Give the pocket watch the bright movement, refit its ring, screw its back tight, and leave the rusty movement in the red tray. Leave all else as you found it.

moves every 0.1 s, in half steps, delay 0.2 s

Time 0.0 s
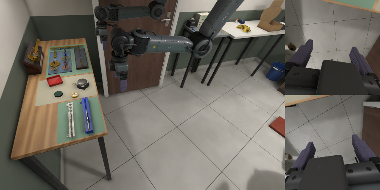C545 R443634506500600500467500594094e530574530 L483619391500600500467500594094e570574414

hold
B500500502
B500500508
B500500517
B500500526
B500500534
B500500541
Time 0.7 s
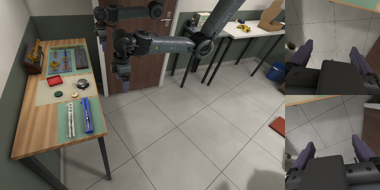C545 R442634501500600500463500593094e529574529 L486619388500600500463500593094e572574413

B500500548
B499500555
B499501561
B500501566
B500500571
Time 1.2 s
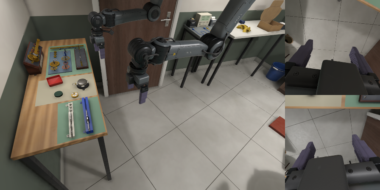C545 R441634475500600500447500585094e522574519 L505619371500600500447500585094e583574412

B500500575
B499500578
B499500580
B499500581
B500500581
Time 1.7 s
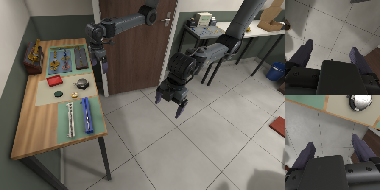C545 R450634435500600500426500567094e515574500 L539619353500600500426500567094e603574414

B500500581
B500501580
B500501577
B499500574
B499500570
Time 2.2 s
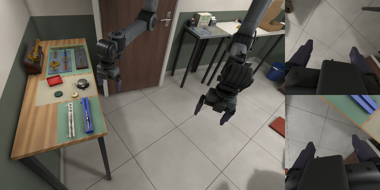C545 R471634396500600500409500541094e513574478 L581619345500600500409500541094e623574423

B500500566
B500500560
B500500554
B500500547
B500500540
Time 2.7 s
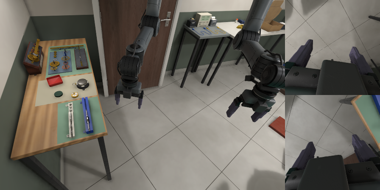C545 R496634370500600500401500517094e517574459 L616619348500600500401500517094e638574435

B500500532
B499500524
B499500516
B500500508
hold
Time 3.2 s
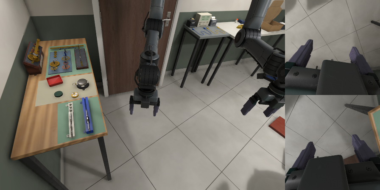C545 R512634359500600500400500504094e521574450 L633619353500600500400500504094e644574443

hold
hold
hold
hold
R497500499
R492498497499502503500
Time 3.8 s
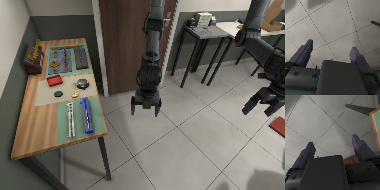C545 R512634359500600500400500503094e522574449 L634619354500600500400500503094e645574443

R484496493495502504500
R476494488492504508500
R466494486491506510500
R457490479487508512500
R449486476486508514500
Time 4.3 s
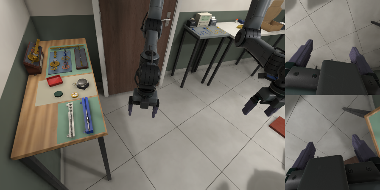C545 R508633357496600496400496506094e519574449 L634619354500600500400500503094e645574443

R442482474483510516500
R436476470479510517500e447492507
R433472469477510518500e438490508
R430468466475508517500e436486507
R432466465475508517500e435484510
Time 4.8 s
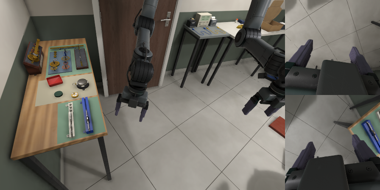C545 R493628350480596481403483516094e509573450 L634619354500600500400500503094e645574443

R432462467472508516500e431478511
R435458468469506515500e426474515
R436456470469502513500e424468516
R442456474470500510500e423462517
R449458480470498506500e421456519
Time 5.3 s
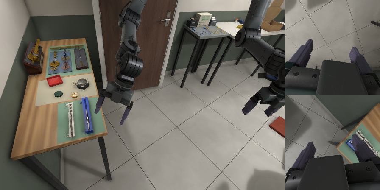C545 R475618340465584459407475529094e490568453 L634619354500600500400500503094e645574443

R455462486473494502500e421450519
R460466493476492499500e424442520
R463470500479492496500e426436520
R468476511482490494500e427430522
R470482521487490490500e432424524
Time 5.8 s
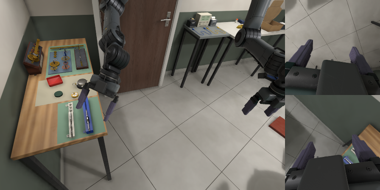C545 R462607336464569438407480531094e468555457 L634619354500600500400500503094e645574443

R468488533492492486500e436416524
R468494543498492484500e443412524
R467500557503494481500e449408523
R465502566508498477500e455404523
R461504579512500478500e462402524
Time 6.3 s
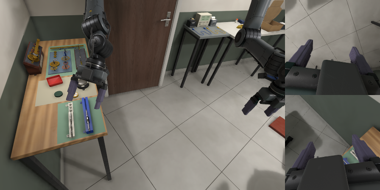C545 R453604344477567430403493525094e450533463 L634619354500600500400500503094e645574443

R457504589517504478500e470400521
R453502597521508476500e477398518
R449494603522512476500
R448490610526518479500
R450486616527522480500
